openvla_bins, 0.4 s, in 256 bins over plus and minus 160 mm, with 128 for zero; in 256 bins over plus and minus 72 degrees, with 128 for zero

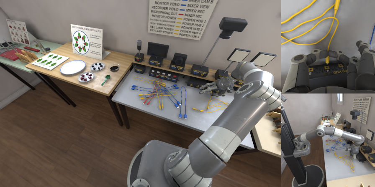R 614 11 844, -26 63 73, -91 -42 4, 0, tips 0 -11 159, 30 96 175, 0 9 161, -30 96 176. Base. Head 16 52. Camera 700, 0 -62 -79

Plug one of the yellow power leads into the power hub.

129 127 129 128 127 127 0 128 128 128 128 128 128 128 128 128 128 128 128 128 128 128 128 128
